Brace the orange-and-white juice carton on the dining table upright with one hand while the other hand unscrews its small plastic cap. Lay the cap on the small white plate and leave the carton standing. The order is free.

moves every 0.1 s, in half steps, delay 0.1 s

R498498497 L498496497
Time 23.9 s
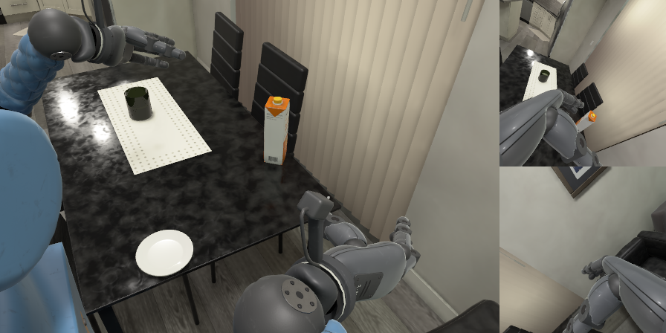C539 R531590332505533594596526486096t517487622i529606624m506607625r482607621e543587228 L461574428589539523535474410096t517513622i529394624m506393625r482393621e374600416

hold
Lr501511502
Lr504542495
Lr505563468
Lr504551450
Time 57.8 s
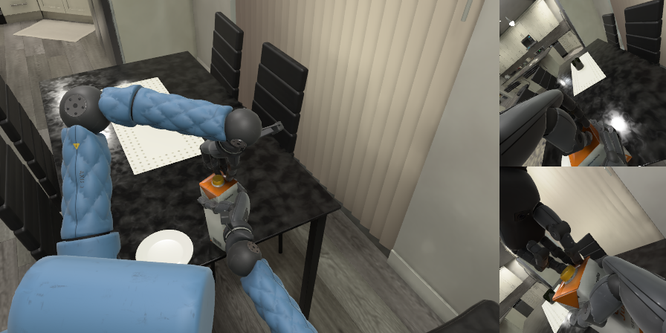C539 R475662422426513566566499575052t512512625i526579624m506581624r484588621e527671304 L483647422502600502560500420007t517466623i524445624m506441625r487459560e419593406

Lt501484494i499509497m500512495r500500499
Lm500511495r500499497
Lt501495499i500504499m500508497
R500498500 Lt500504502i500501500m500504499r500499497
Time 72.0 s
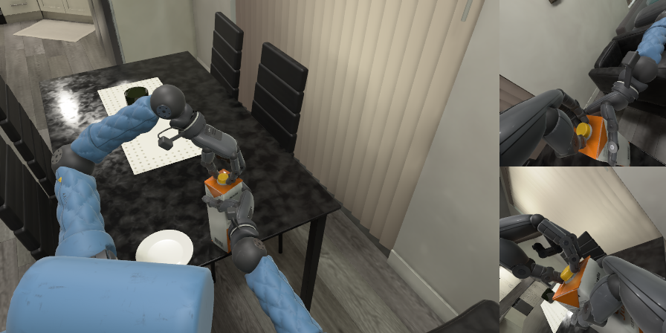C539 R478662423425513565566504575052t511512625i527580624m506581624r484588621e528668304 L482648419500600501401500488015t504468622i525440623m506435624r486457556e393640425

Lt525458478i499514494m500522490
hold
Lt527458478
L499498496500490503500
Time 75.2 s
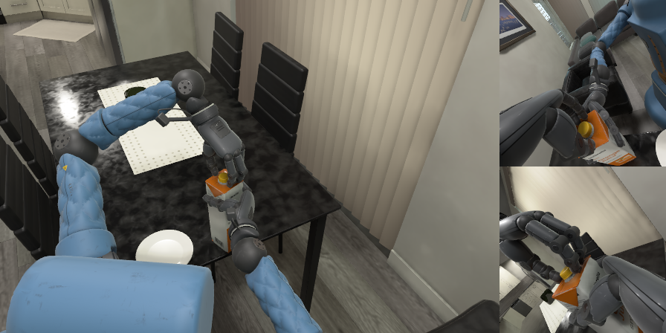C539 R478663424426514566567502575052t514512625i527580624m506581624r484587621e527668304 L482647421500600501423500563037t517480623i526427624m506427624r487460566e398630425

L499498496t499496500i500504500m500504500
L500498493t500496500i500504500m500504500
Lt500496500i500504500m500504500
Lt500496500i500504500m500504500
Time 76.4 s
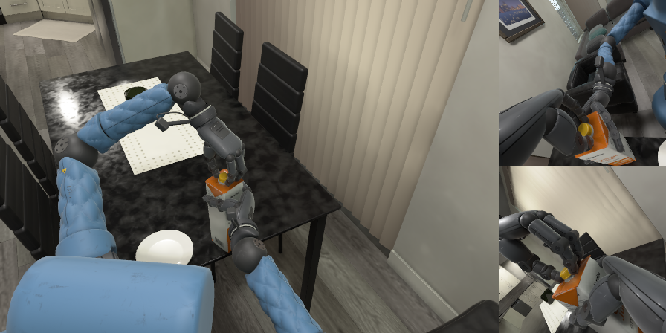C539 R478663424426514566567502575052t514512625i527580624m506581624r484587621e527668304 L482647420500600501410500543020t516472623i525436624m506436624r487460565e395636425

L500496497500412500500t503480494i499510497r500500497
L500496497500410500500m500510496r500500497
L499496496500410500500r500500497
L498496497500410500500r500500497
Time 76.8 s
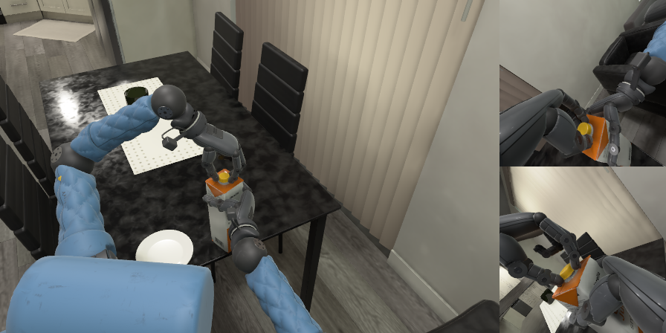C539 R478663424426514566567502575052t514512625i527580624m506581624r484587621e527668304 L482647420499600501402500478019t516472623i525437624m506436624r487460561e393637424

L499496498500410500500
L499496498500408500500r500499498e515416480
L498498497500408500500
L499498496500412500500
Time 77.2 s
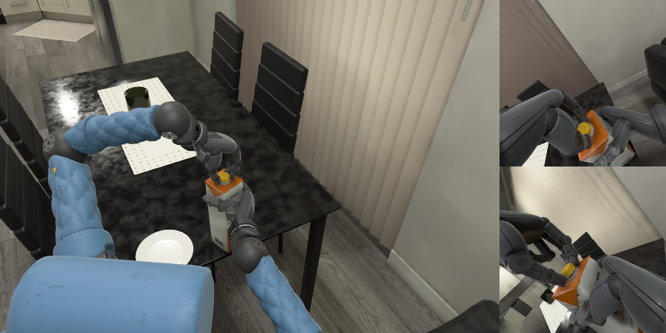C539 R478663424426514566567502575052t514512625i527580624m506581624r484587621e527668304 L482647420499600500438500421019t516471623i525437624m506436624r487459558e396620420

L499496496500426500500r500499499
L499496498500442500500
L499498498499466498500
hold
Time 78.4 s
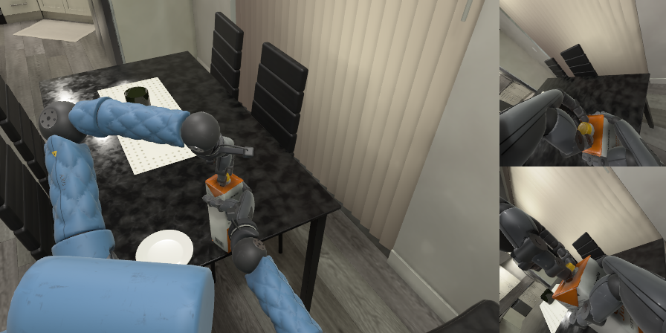C539 R478663424426514566567502574052t513512625i527580624m506581624r484587621e527668304 L483647420499600500486500401022t517473623i525434625m506435625r487458557e403605414

L498494497500504500500t500502500i500498500m500498500
L498496497500522500500t500506500i501494500m500494500r500500501
L500498497500544500500i501493499m500493499r500501505
L499498498500568500500m500495500r500502506
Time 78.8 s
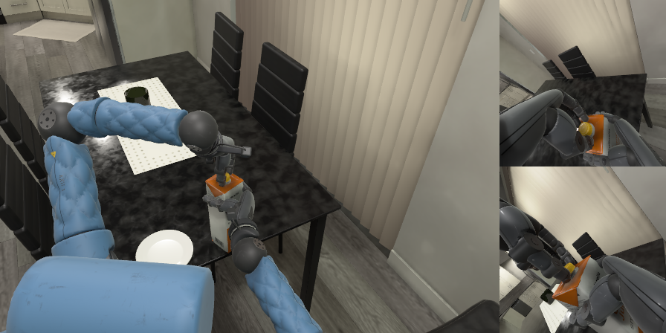C539 R478663424426514566567503574052t513512625i527580624m506581624r484587621e527668304 L483646420499600500474500403030t517477623i526430625m506430625r487458558e399610416

L499498498500584500500i500498500m500498500r500501506
L499498498500588500500r500500504
L500496497500590500500r500500503
L499496498500590500500
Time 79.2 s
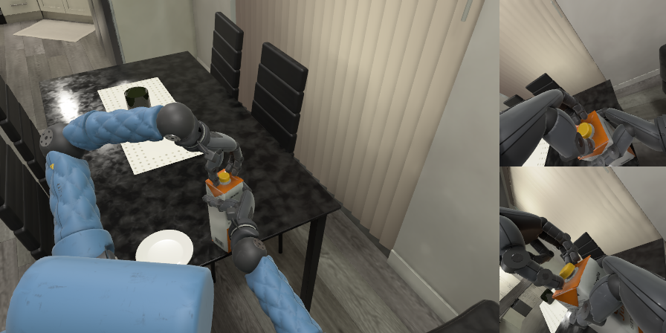C539 R478663424426514566567503574052t513512625i527580624m506581624r484587621e527668304 L483646420499600500423500436036t517479623i526427625m506427625r487460565e393630423

L499498498500590500500
L499498498500590500500
L499498498500590500500
L498498497502590499500
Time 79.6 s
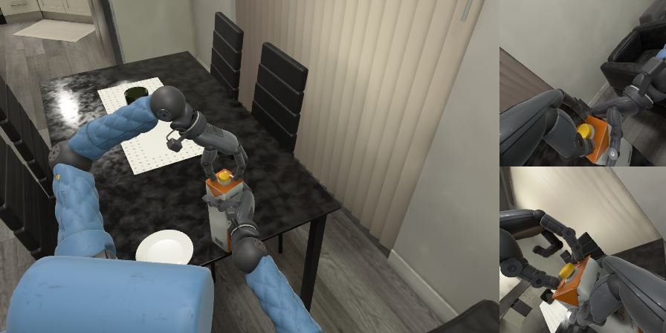C539 R478663424426514566567503574052t513512625i527580624m506581624r484587621e527668304 L483646420500600500400500499036t517479623i526427625m506427625r487460566e393637425

L499498498502588499500e521472502
L499496498502574499500
L499498498500558500500
L499498498500532500500
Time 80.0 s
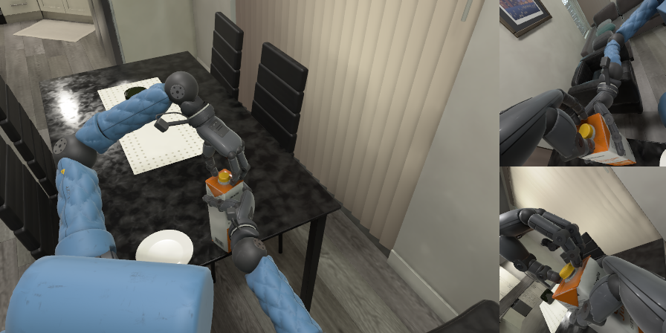C539 R478663424426514566567503574052t513512625i527580624m506581624r484587621e527668304 L483646420500600500417500556036t517479623i526427625m506427625r487460566e398631425

hold
L498496497502502499500
hold
hold
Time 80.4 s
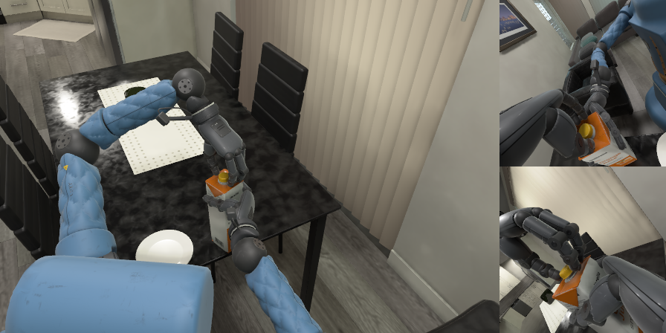C539 R478663424426514566567503574052t513512625i527580624m506581624r484587621e527668304 L483646420501600501423500563036t517479623i526427625m506427625r487460566e398630425

L500498497t500498500i500503500m500503500
Lt500495500i500505500m500505500
Lm500505500
Lt500496500i500505500m500505500
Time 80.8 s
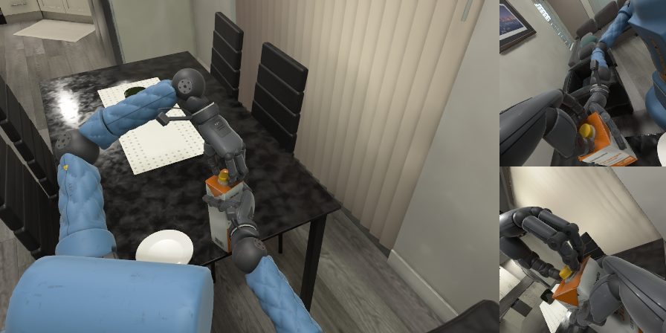C539 R478663424426514566567503574052t513512625i527580624m506581624r484587621e527668304 L483646420501600501423500563030t517477623i526430625m506430625r487460566e398630425

L499498498t500501500i500505500m500505500
Lt500502500i500505500m500505500
Rt500533496 Li500505500m500505500
Li500505500m500505500
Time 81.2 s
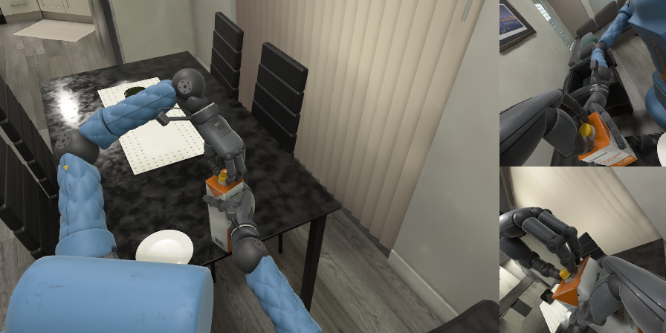C539 R478663424426514566567503574052t513512625i527580624m506581624r484587621e527668304 L483646420501600501423500563025t517477624i525436625m506436625r487460566e398630425

Li500501500m500505500
Lt501494499i500502499m500502499
Lt501486497i500506498m500505497r500500498
Lt502479495i499510497m500508496r500500497
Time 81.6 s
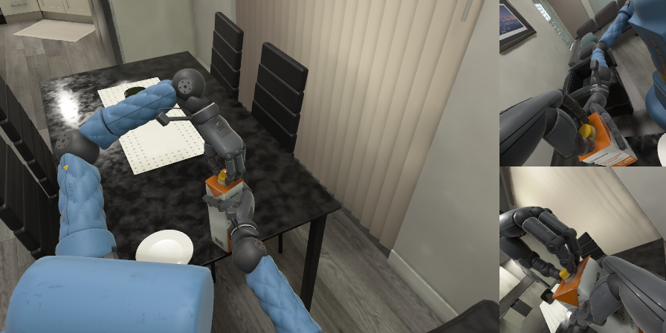C539 R478663424426514566567503574052t513512625i527580624m506581624r484587621e527668304 L483646420501600501423500563022t517476623i525438625m506439625r487460566e398630425

Lt501486497i499507498m500506497
Lm500506497r500500497
Lr500500497
Lr500500497
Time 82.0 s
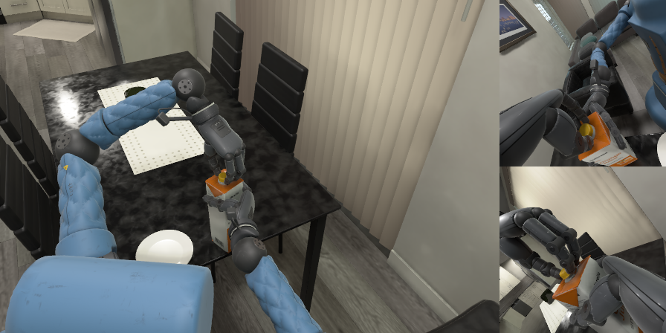C539 R478663424426514566567503574052t513512625i527580624m506581624r484587621e527668304 L483646420501600501423500563020t516475623i525438625m506439624r487460562e398630425

hold
Lr500500497
L498498497500496500500
L498498497500476500500
L499496498501450502500r500499499
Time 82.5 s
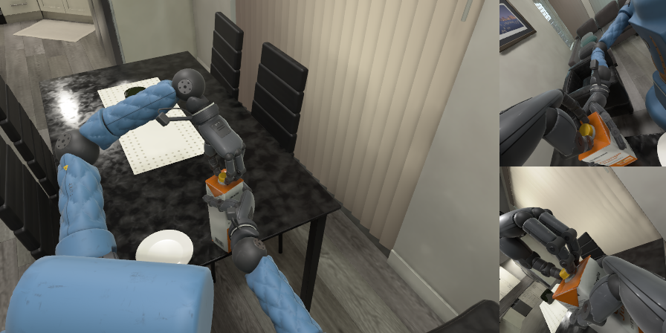C539 R478663424426514566567503574052t513512625i527580624m506581624r484587621e527668304 L483646420501600501420500561020t516474623i525438625m506439624r487460558e397632425

L499498498501428502500
L499498496500412500500i499508497m500507497r500499499
L498496497500406500500t503484496i499509497m500508497r500499499
L499498498500404500500t503482495i499509497m500509496r500499499
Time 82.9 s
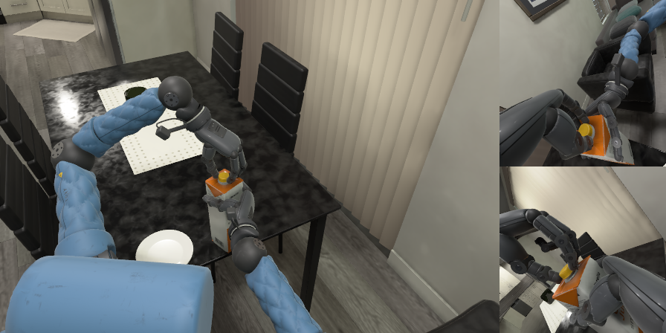C539 R478663424426514566567503575052t513512625i527580624m506581624r484587621e527668304 L483646420500600501400500508019t516474623i525439624m506438624r487459557e393637425

L499498498500404500500t503481495i499509497m500510496r500499499
L498496497500404500500e506446488
L498498497500404500500i499510497r500499500
Rt502533496 L499498496500406500500
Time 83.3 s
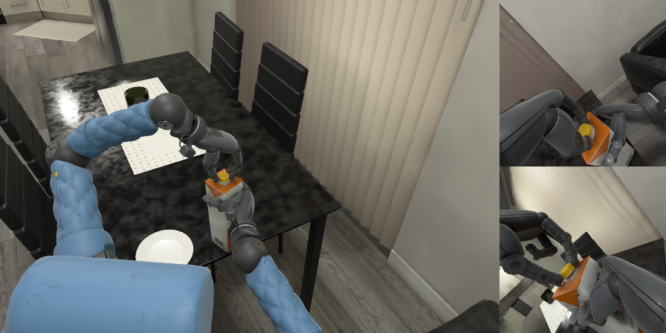C539 R478663424426514566567503575052t513512625i527580624m506581624r484587621e527668304 L483646420499600500420500440019t516474623i525439624m506438625r486458556e394627422

L499496496500420500500
L499496496500438500500
L498494497498464501500
L498490497
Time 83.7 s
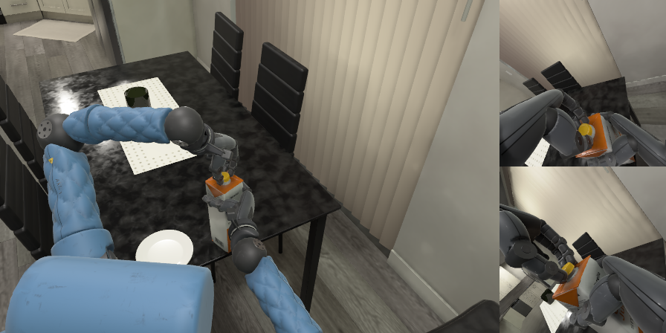C539 R478663424426514566567503574052t513512625i527580624m506581624r484587621e527668304 L483646420500600501462501407019t516473623i525438625m506438625r486457556e398612416

L498484497
L499480496
L499486496
hold
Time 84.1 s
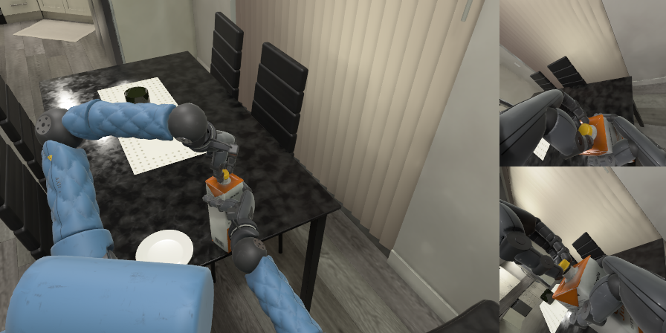C539 R478663424426514566567503574052t513512625i527580624m506581624r484587621e527668304 L483643420500600500464500407019t517473623i525438625m506438625r486457557e398610415

hold
Rt501525498i499483498m500492498r501495500 L499482498
R502506499t500508500i500494500m500497500r500498500 L499468498501502502500
R502502499t500499500i500501500m500501500r500501500 L491470494503512500500
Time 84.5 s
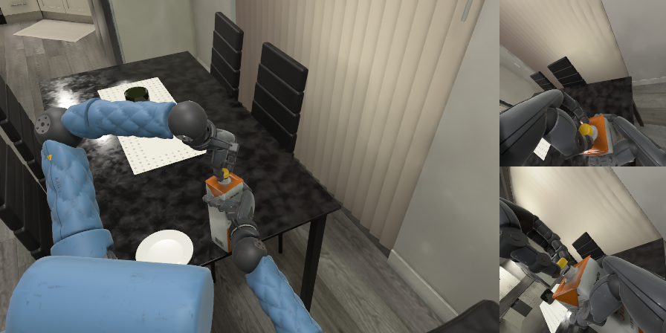C539 R478663424426514566567503574053t513512625i527580624m506582624r484588621e527668304 L483641420499600500464499407019t517473623i525438625m506438625r486457557e398609414

R500498497m500501500r500501500 L483482493500524500500
Rt499500501i500501500m500501500r500502500 L475492493499532498500
Rt499500501m500502500r500502500 L474496491500536500500
Rt500496500i500505500m500507499r499506500 L474498491500536500500
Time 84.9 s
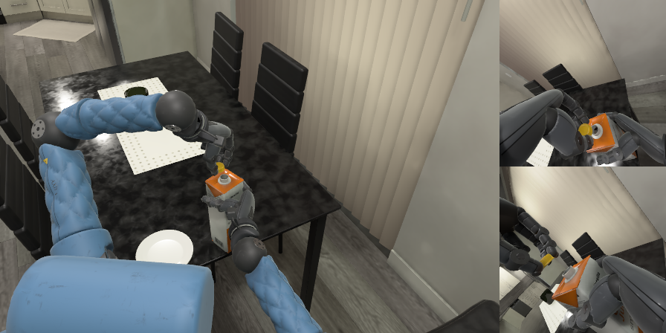C539 R478663424426514566567503574063t513505625i527585624m506584625r484590621e527668304 L479638419500600500447500415019t517473623i525438625m506438625r486457557e393618418

R500498497t502488498i502517501m500519499r499510499 L476500490500536500500
Rt503484496i502522498m500524498r499512499 L476500490500536500500
Rt503484495i502517496m500515499r499509500 L474498491501536502500
Rt503488496i501508496m500504500r499506500 L474498491501536502500
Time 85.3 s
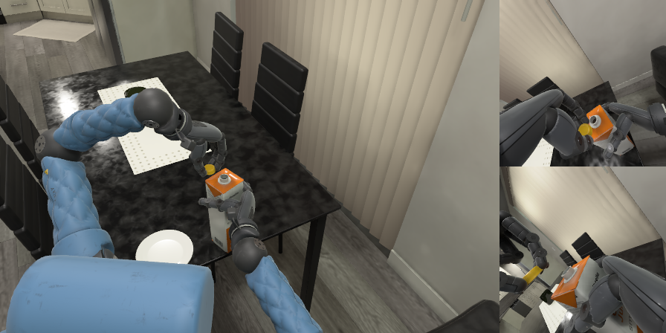C539 R479663424426514566567503574096t516490623i529606623m506606624r482602621e527668304 L474638418500600500426500433019t517473623i525438625m506438625r486457557e390630421

Rt502495499i501505497 L474500491500536500500
Rt500502501r500501500 L474500491500536500500
R499496496 L476498490500536500500
R506496491t499504501i500503498 L476498490498536501500
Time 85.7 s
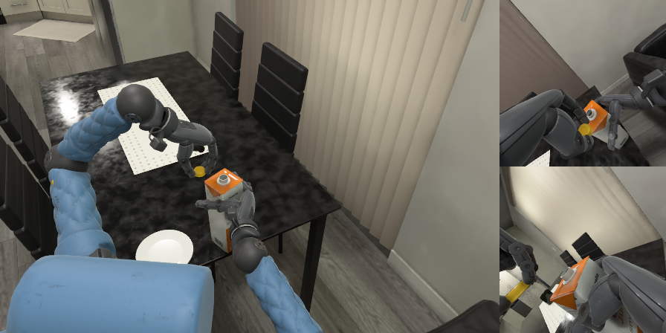C539 R479663424426514566567503574096t518484621i529608623m506606624r482606621e527668304 L468639416500600501410500456019t517473623i525438625m506438625r486457557e390642424

R513496484t499503501 L474498491498536501500
R523494477t500503501i500502499 L474500491500536500500
R532494468t500501500i500501499 L473500489500536500500
R543494457i500499500 L474498491501536502500
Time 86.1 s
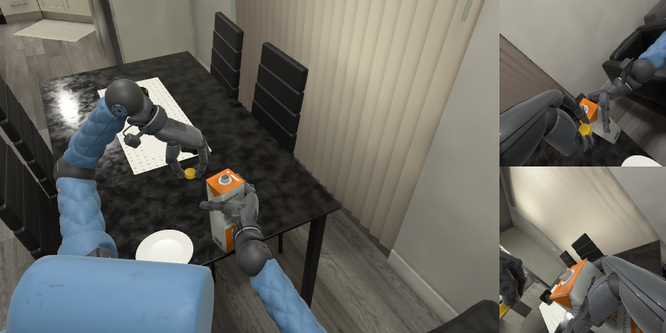C539 R482662420426514566567503574096t517488622i529606623m506606624r482606621e532669300 L463639415500600500402500483019t517473623i525438625m506438625r486457557e392650426

R552492449 L476498490501536502500
R554492448t500500501 L475498488500536500500
R547492452i500503499 L474498491500536500500
R534494464 L474500491500536500500
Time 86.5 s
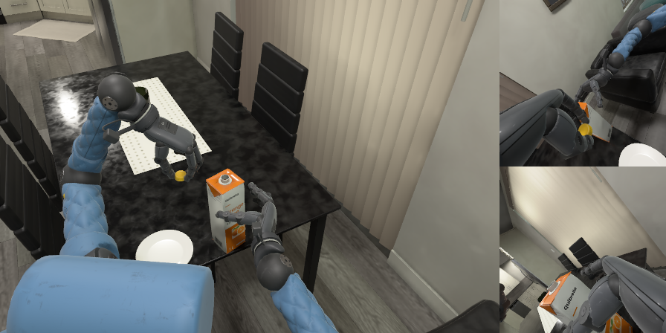C539 R494661410426514566567503574096t517487622i529602625m506606624r482606621e543668289 L457639413500600501401500510019t517473623i525438625m506438625r486457557e394655426

R522494475 L474500491500536500500
L474500491501536502500
R501496494 L474498491501534502500
L474498491498534501500e497506500
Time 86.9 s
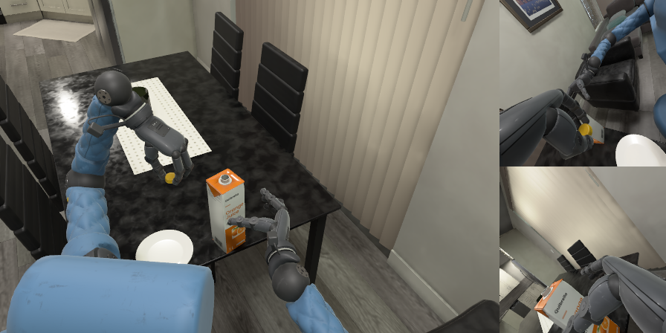C539 R498661406426514566567503574096t517488622i529604624m506606624r482606621e545667286 L452640412500600501407500537019t517473623i525438625m506438625r486457557e395658427

Re501490502 L474500491498536501500e491500497
L477500492500536500500e487494495
L476498490500532500500e480488492
L480500492500528500500e480488492
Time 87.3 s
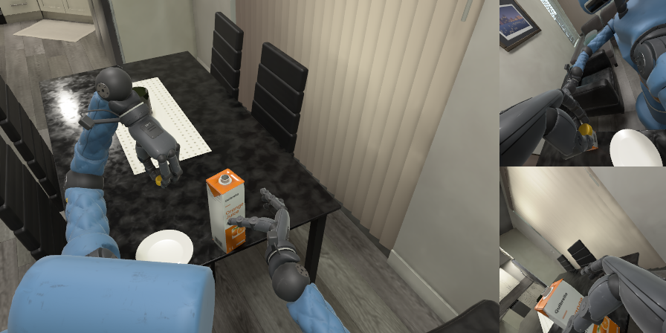C539 R498661406426514566567503574096t517488622i529604624m506606624r482606621e546666286 L447640410501600500420500560019t517473623i525438625m506438625r486457557e392657425

R500496497 L483502493501524502500e477490492
L484504491501522502500e481490494
L487522492500520500500e479508490
L489560495500514500500
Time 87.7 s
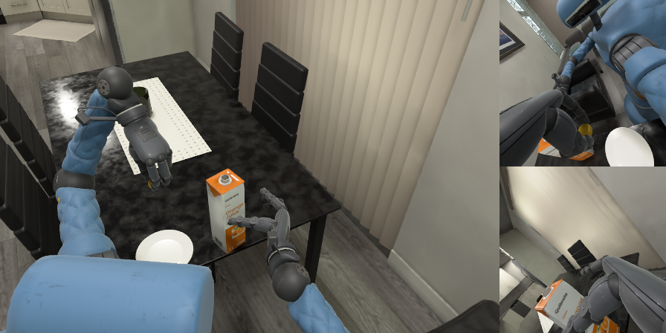C539 R498661406426514566567503574096t517488622i529604624m506606624r482606621e546666286 L443642409500600501433500574019t517473623i525438625m506438625r486457557e387657423

L491588497500510500500
L496600498
L500600497
L499600496e460558457
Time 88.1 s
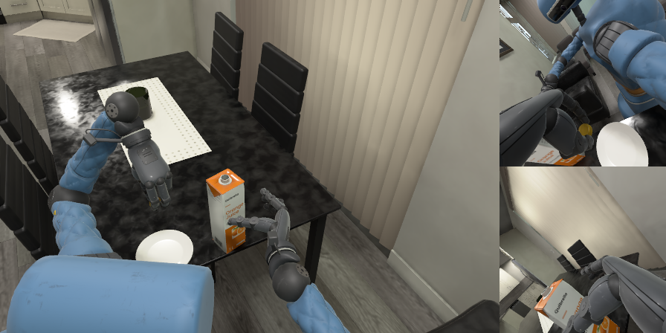C539 R498661406426514566567503574096t517488622i529604624m506606624r482606621e546666286 L442662409501600500437500578019t517473623i525438625m506438625r486457557e382673417

L498600497e445532448
L498598497e445516448
L499594498e455518453
L499590498
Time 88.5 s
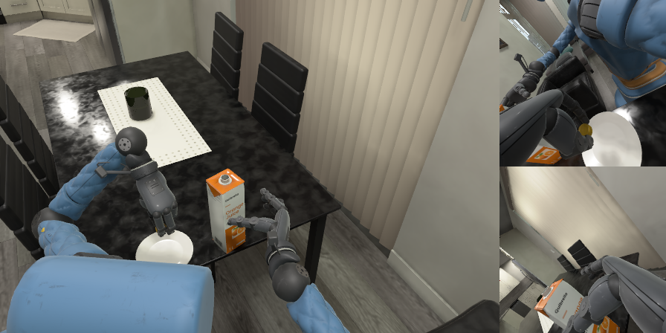C539 R498660406426514566567503574096t517488622i529604624m506606624r482606621e546666286 L442684409500600500437500578019t517473623i525438625m506438625r486457557e371679406

L499576498
L499552498
L499534498m500509496
L499522498
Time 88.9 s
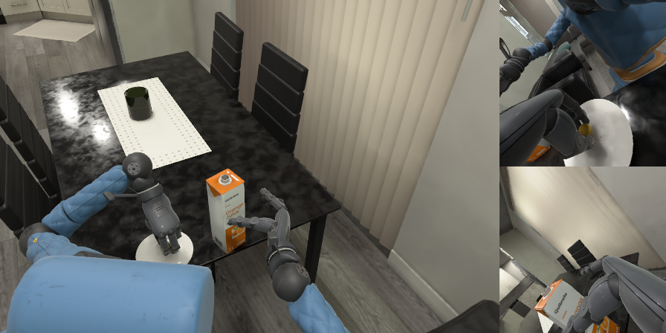C539 R498661406426514566567503574096t517488622i529604624m506606624r482606621e546666286 L442699409500600500437500578019t517473623i525438625m506438625r486457557e368684400

L500514497
hold
hold
hold
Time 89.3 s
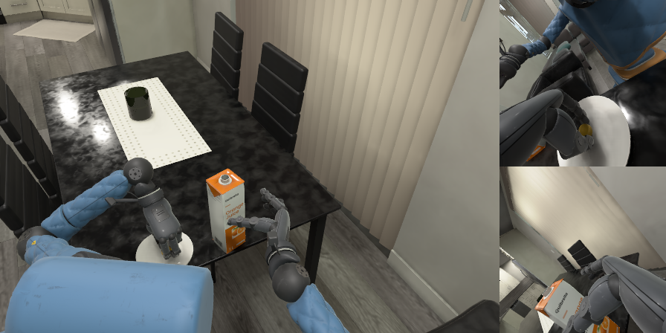C539 R498661406426514566567503574096t517488622i529604624m506606624r482606621e546666286 L442701409501600501437500578019t517474623i525439624m506439624r486457557e368684400

R499498498
L499504498t501489497i500505498m500505498
L499500498t500499500i500501500m500501500
L499498498t500501500i500499500m500499500
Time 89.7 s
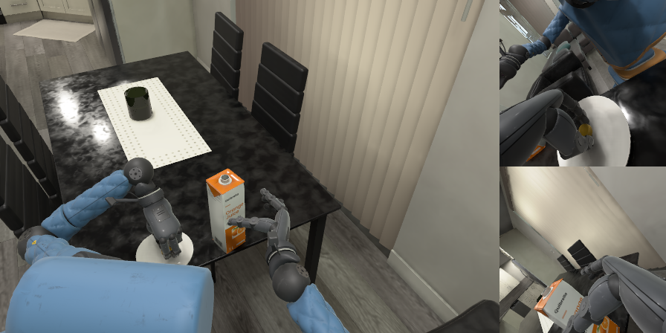C539 R498661406426514566567503574096t517488622i529604624m506606624r482606621e546666286 L442701409500600501437500578020t516475623i525439624m506438625r486457557e368684400

L499496498t500502500i500498500m500498500
Lt500502500i500498500m500498500
Lt500502500i500497500m500497500
L500490497t500508500i501489500m500489500r500501503
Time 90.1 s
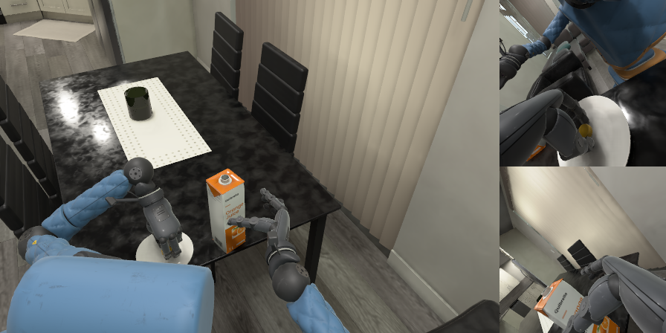C539 R498661406426514566567503574096t517488622i529604624m506606624r482606621e546666286 L442701409500600500437500578025t516477623i525436624m506435625r486457557e368684400

L500476497t501515500i502482500m500484500r500501505
L499454498500498500500t501517500i502481500m500482500r500501505
L498430497497494500500t500516500i502483500m500483500r500501505
L499420498493488500500t500516500i501484500m500483500r500501505
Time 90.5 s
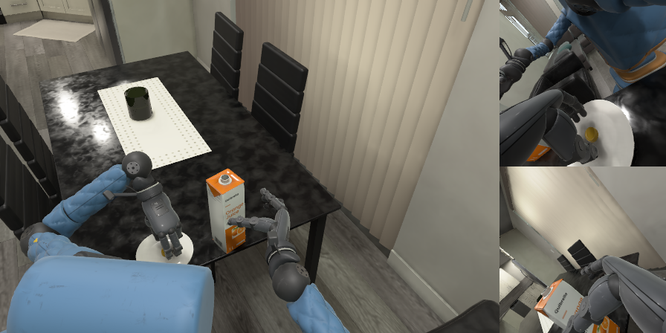C539 R498661406426514566567503574096t517488622i529604624m506606624r482606621e546666286 L442692409501600500436501577063t517494623i527415625m506415625r487458562e369682403

L500424500487478502500t500516499i502484500m500483500r500501504e510470525
L498430501482472503500t500513498i501487499m500485499
L497436502482470503500t500507499
L496438505482468503500t500502500i500496500m500496500
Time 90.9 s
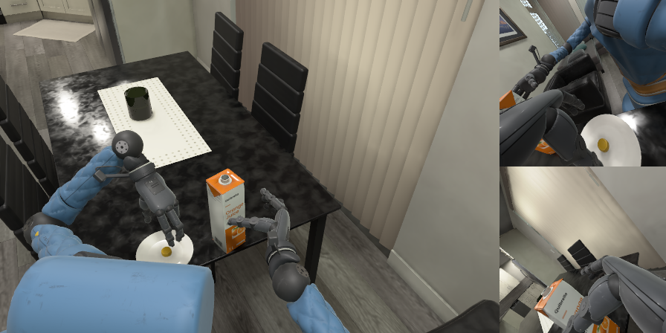C539 R498661406426514566567503574096t517488622i529604624m506606624r482606621e546666286 L442677409500599488422508562096t517511622i529397624m506396624r487459566e371677407

L496438505481468501500
L495440506481468501500
L495440506482470503500
L496440505482470503500
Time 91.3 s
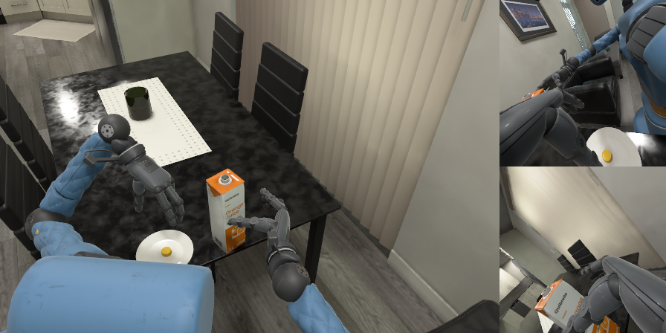C539 R498661406426514566567503574096t517488622i529604624m506606624r482606621e546666286 L441664411504597475410514540096t517511622i529395624m506395625r487459566e372675409

L496440505482468503500
L496440505481468501500e500478507
L496440505481470501500
L496442505482470503500
